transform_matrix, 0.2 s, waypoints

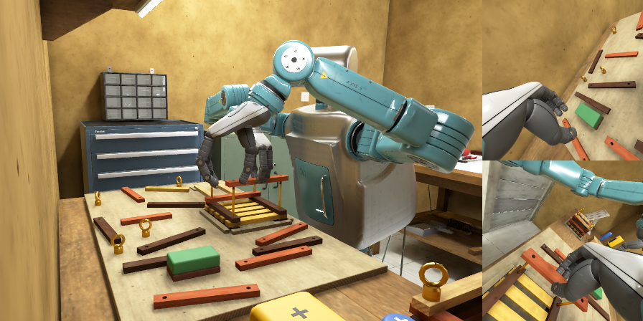R 437 169 143, 1 0 -100, -11 99 0, 17, tips 15 32 124, 22 64 125, 4 64 125. L 587 380 198, 0 0 -100, -97 24 0, 36, tips 15 -21 124, 21 -72 125, 4 -72 125. Base. Camera 788 960 338, -35 -92 -18, -93 36 1
right matrix: -0.994 -0.109 0.013 0.437 -0.109 0.994 0.001 0.169 -0.014 0.000 -1.000 0.143; gripper: 0.017; thumb: 0.015 0.032 0.124; index: 0.022 0.064 0.125; middle: 0.004 0.064 0.125
left matrix: -0.239 -0.971 -0.001 0.587 -0.971 0.239 0.004 0.380 -0.004 0.002 -1.000 0.198; gripper: 0.036; thumb: 0.015 -0.021 0.124; index: 0.021 -0.072 0.125; middle: 0.004 -0.072 0.125
base: 0.000 0.000 0.000

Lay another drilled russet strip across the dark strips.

right matrix: -0.994 -0.109 0.013 0.437 -0.109 0.994 0.001 0.169 -0.013 0.000 -1.000 0.140; gripper: 0.003; thumb: 0.016 0.045 0.120; index: 0.021 0.055 0.122; middle: 0.004 0.059 0.123
left matrix: -0.239 -0.971 -0.001 0.588 -0.971 0.239 0.004 0.380 -0.004 0.002 -1.000 0.198
